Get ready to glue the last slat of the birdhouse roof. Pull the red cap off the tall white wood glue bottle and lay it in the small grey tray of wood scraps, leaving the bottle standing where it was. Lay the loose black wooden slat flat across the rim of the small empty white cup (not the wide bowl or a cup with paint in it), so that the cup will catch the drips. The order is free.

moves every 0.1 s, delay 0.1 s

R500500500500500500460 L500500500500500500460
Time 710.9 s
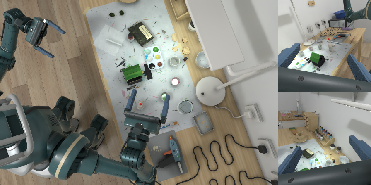C581 R515676273527518595592466480110e512733191 L418714331584514448447543427110e331760327

R500504500499500501460 L505503497499500501460
R499510500497501502460 L513508491498499504460
R498518499495501503460 L523514484496498507466
R497525499494501504460 L531519479495497509500
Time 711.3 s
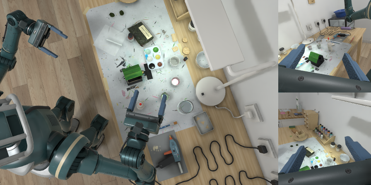C581 R514680273528522594592467480083e512735191 L424718327584517448446537424079e332761327

R497531499492501506460 L535522476494496510500
R497535499490502507460 L537524475494496510500
R496536499490502507467 L537524474494496510500
R496536499490502507500 L537524474494495510500
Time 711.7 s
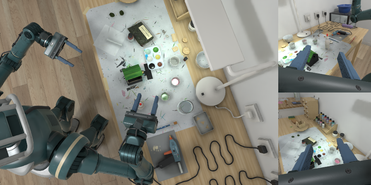C581 R512695272527537589595474482047e510741191 L440728316583526451446521419063e340763326

R497536498490502507500 L537525474495495509500
R496537498490502507500 L536525474495495508500
R496537498490502507500 L536525474495495507500e526510488
R496536498490501507500 L536526474495495506500
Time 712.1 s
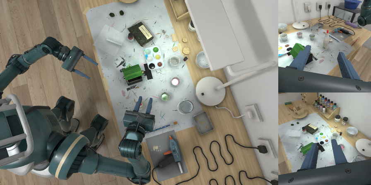C581 R511711271525552581597481482032e507747191 L456739304583532455450508414063e350766322

R496536498490501507500 L536527474495494506500
R495536498489502507500 L535527474496494505500
R495536498489502507500 L534528474497494504500
R496536497490502507500e492502485 L534528475497494503500
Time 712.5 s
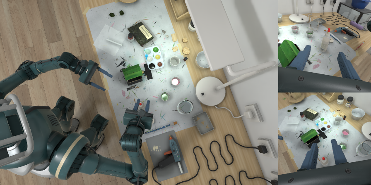C581 R509727270520567571598489482032e503751189 L472751293584536460457499410063e361770314

R496536497490502507500e493498482 L533529475498493501500
R495535497490502506500e494500488 L532530475499492499500e520520455
R495533498491502506500 L531531476499492497500e518523446
R496529498492501506500 L530530476500492496500e512515457
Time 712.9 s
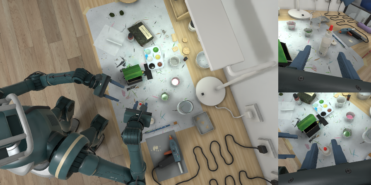C581 R507742269515578560598496480032e500752183 L486764281588534468467497406063e370777297

R497523498494501505500 L524526480501492495500e506507478
R498517499495501503500 L517520486501494495500e502502491
R499510499 L510512492501497497500e501501496
R500503500499500500500 L504505497e501500499
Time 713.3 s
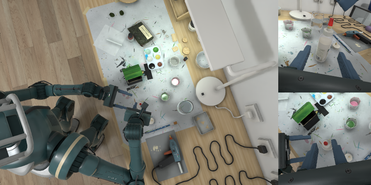C581 R506750269512583554598500479032e499753182 L494773274593529476474500403063e371779291

L500502499500499500500
hold
hold
R500501500 L502500500
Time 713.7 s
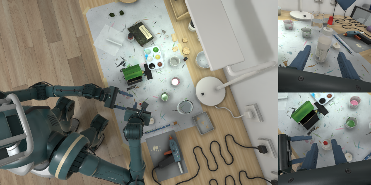C581 R506750269512583554598500479032e499753182 L494773274593529476475500403063e371779290

R500506502 L510503498
R500512504 L519506496e515491504
R501516505 L526507494e522488500
R501518506 L529509493e525488491
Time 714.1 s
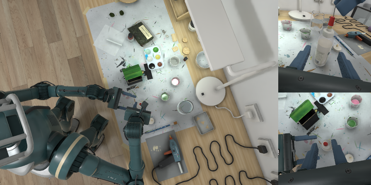C581 R506755270512584554598500479032e498754181 L502775273593529476475500403063e378776290

R501515505 L525507493
R501511504 L518505496e515490499
R500506502 L509503498e508493503
hold
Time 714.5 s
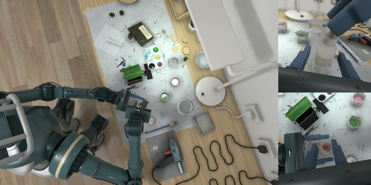C581 R506760272512584554598500479032e496756181 L510778271593529476475500403063e385772289

hold
hold
R500500500500500500468 L500500500500500500469
hold
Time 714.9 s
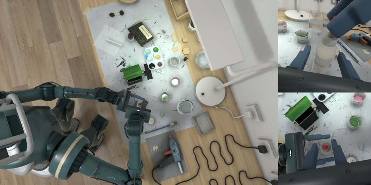C581 R506760272512583554598500479031e496756181 L510778270593529476475500403057e385772289

hold
hold
hold
hold
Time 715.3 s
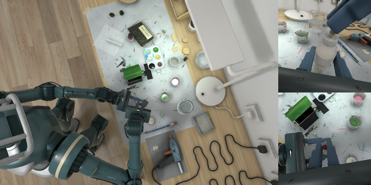C581 R506760272512583554598500479011e496756181 L510778270593529476475500403040e385772289

R500499500
R500496500
R500492501
R500486501
R500484500
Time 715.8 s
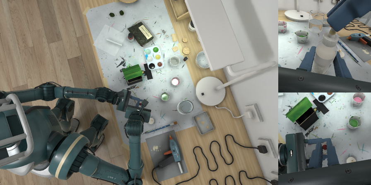C581 R506757272512583554598500479011e498754182 L510778270593529476475500403040e385772288

R500485500
R500487499
R500492499
hold
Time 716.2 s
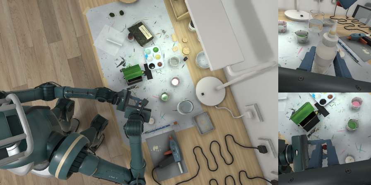C581 R506751272512583554598499479011e501751183 L510778270593529476475500403040e385772288

hold
hold
R512501497500504500500 L500500500500500500523
R524502492500508500500 L499500501
R536505487500512500500 L493498502
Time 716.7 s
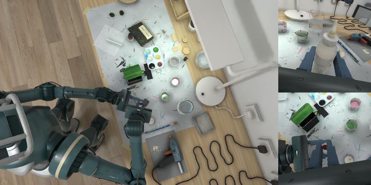C581 R510751271514583553597500475011e500752182 L510778270593529476475500403044e384772289

R546508484500515500500 L486496504
R551510482501516499500 L478493506
R551512481501516499500 L472490507
R551513481500516499500 L468485507
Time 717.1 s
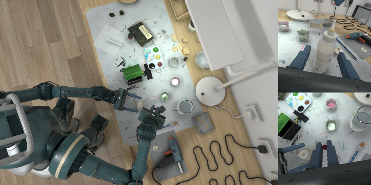C581 R530755264525583550589500455011e496755180 L502775272593529476475500403063e377776290

R551515482500516499500 L468481506
R550517482500516499500 L471476504e483509499
R549518482500515499500 L476474502e490506496
R549518482500514499500 L483477500
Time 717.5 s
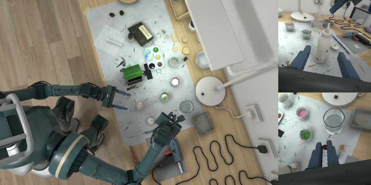C581 R552762256536583543576500435011e496755180 L489766275593529476475500403063e369780290

R548519482501514499500 L490483500
R548520482501514498500 L495491500
R547521482500514498500
R546521483500513499500
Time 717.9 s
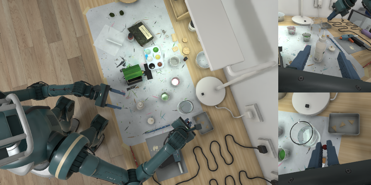C581 R573771248545582535561500421011e498754182 L485760275593529476475500403063e368781290

R543520484500512499500e509497513
R534517487500509499500
R524512491500507499500 L500499500
R513505495
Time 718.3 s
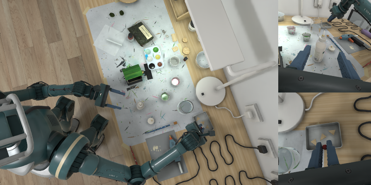C581 R589779241550582527548500412011e502753187 L485760275593529476475500403063e368781290

hold
hold
hold
R503508503
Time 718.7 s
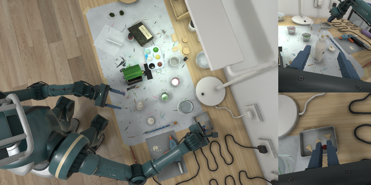C581 R591780241551582526546500411011e502752187 L485760275593529476475500403063e368781290

R506517506
R505522506
R504522505
R502518502
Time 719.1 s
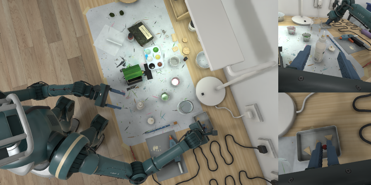C581 R594789243551582526546500411011e502754190 L485760275593529476475500403063e368781290

R500513501
R500507500
hold
R500500500
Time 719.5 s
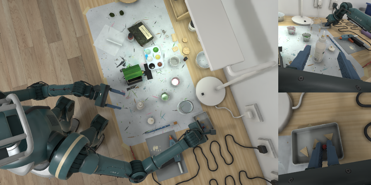C581 R594792243551582526546500411011e502755191 L485760275593529476475500403063e368781290

hold
R500500500500500500511
hold
hold
hold
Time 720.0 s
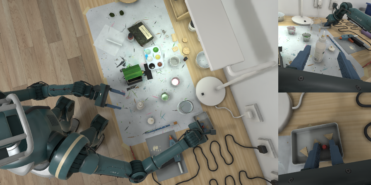C581 R594792243551582526546500411022e502755191 L485760275593529476475500403063e368781290

R499498500
R497490499500499500500
R495479499500497500500
R490466505500494500500e503492494
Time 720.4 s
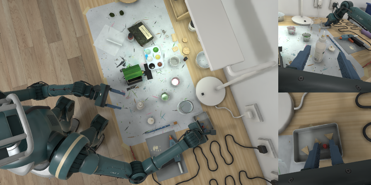C581 R593787243551582527548500412022e502754189 L485760275593529476475500403063e368781290

R486459512500492500500e504491496
R484458521500490500500
R481460529500489501500
R478465535500487501500
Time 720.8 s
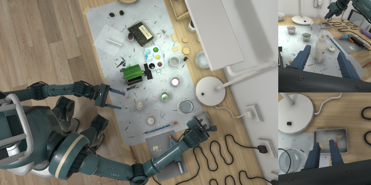C581 R585769252546582534560500420022e505749188 L485760275593529476475500403063e368781290

R474471537500485500500
R471479538500483500500
R468487538500482500500e504499511
R467494537501482500500e502504513
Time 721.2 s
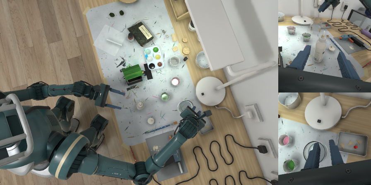C581 R573760268537582544578499437022e508745192 L485760275593529476475500403063e368781290

R467499536501482501500
R467502535500482501500
R466505534500482500500
R466507532500482500500
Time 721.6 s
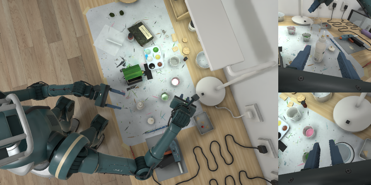C581 R558760284523582553592500461022e509747198 L485760275593529476475500403063e368780290

R466509532500481500500e498510517
R465511532501481501500e497512519
R464513530500482501500e497510518
R463516529500482500500e496510517
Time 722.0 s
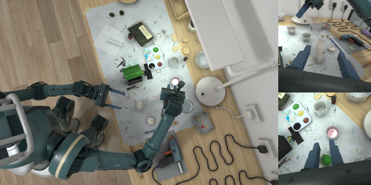C581 R542765298506582557599500489022e508751206 L485760275593529476475500403063e368781290

R462519528500482500500e494512517
R463522526500483500500e493513516
R464524523500484500500e492513515
R471521517500487500500
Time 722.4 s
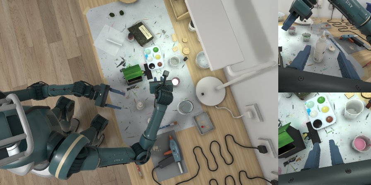C581 R525774309492582556599500515022e505756213 L485760275593529476475500403063e368781290

R480515511500491500500
R490508505501495501500
hold
R500500500500500500500
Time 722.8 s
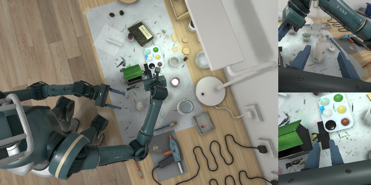C581 R520778312486582556597500524022e503758215 L485760275593529476475500403063e368781290

hold
R499501500500500500523
R499507503
R498515506
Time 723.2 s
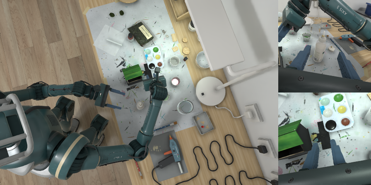C581 R520780313486582556597500524036e503759215 L485760275593529476475500403063e368781290

R498521509
R498525509
R498522507
R498516504500499500500
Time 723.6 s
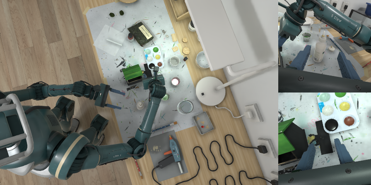C581 R519789316486582556597500524045e501762217 L485760275593529476475500403063e368781290

R500511502
R500509502
R500505501
hold
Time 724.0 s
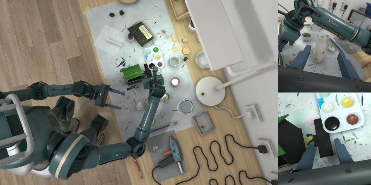C581 R519793317486582556597500525045e500762218 L485760275593529476475500403063e368781290

hold
R500502500499500500477
hold
hold
hold
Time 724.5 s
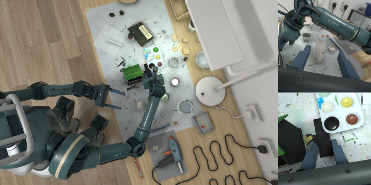C581 R519793317486582555597500525031e500762218 L485760275593529476475500403063e368781290

R499502500
hold
R500501497
R502500491
R504498484498501499500
R505496481495500499500
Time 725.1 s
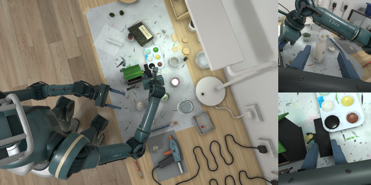C581 R519793314486582555597500525031e501762214 L485760275593529476475500403063e368781290

R505494481493500498500e505494494
R505493482491500498500
R505493486491501498500
R507490492494502498500
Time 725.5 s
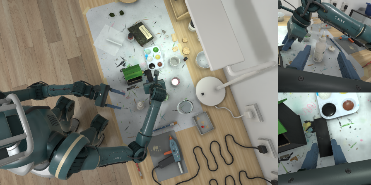C581 R521790306489588545597500524031e503759213 L485760275593529476475500403063e368781290

R512484501498505499500
R518477511501510500500
R523476519504513500500
R528481523505513500500
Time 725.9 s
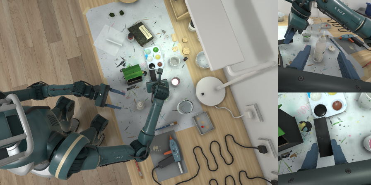C581 R528782308495589545599499513031e505755218 L485760275593529476475500403063e368781290

R531486525506513500500
R533491527506514499500
R533494527506513499500
R533497527505513500500
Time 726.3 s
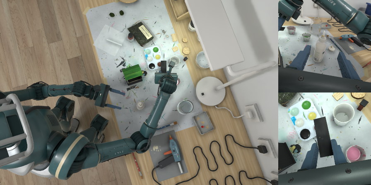C581 R541777320504585552600499493031e506752229 L485760275593529476475500403063e368781290

R529499523504511500500e496492527
R522499518504509499500e496494521
R514500511503506499500e498496512
R506500504e499499504
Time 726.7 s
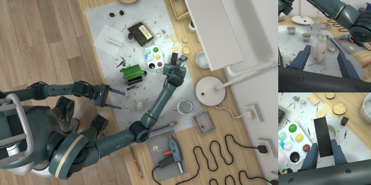C581 R553776329512582556598500478031e505748239 L485760275593529476475500403063e368780290

hold
hold
R500507500
R500513501
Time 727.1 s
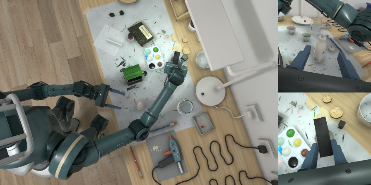C581 R554776330513582556597500477031e504749239 L485760275593529476475500403063e368781290

R499513501
R499510500
hold
hold
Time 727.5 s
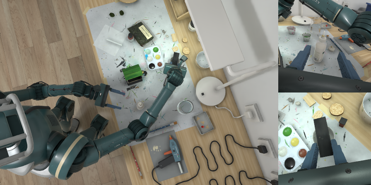C581 R553781330513582556597500477031e504750239 L485760275593529476475500403063e368781290

hold
hold
R500500501500500500517
hold
R500500500
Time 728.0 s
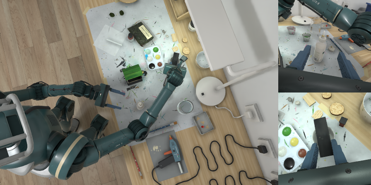C581 R553781330513582556597500477040e504750239 L485760275593529476475500403063e368781290

hold
R500499499
R499491496
R496482491
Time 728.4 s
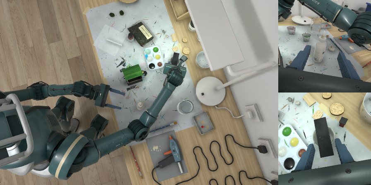C581 R553781330513582556597500477048e504750238 L485760275593529476475500403063e368781290

R490474486
R484469483
R480467482
R479470483e503501485
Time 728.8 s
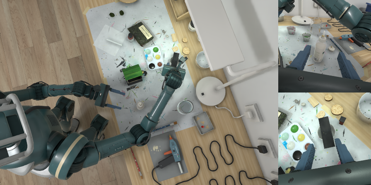C581 R548768323513582556597500477048e507750230 L485760275593529476475500403063e368781290

R482476486
R487483490
R493491495
hold
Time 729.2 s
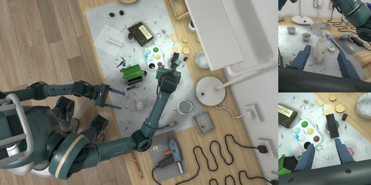C581 R541759318514582556597500477048e508750226 L485760275593529476475500403063e368780290

hold
hold
hold
hold
